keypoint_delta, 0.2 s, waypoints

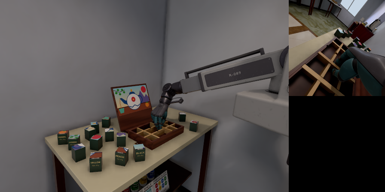R 104 365 828, 2 100 -6, -63 -3 -77, 3, tips 15 39 122, 24 58 122, 7 56 123, -8 29 64, -17 31 57. Base. Camera 390, 1 22 98, 100 -4 0

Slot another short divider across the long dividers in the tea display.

R501505500498500496503500503t502530484i497486495m498484491r499499498l500500501 B500500500
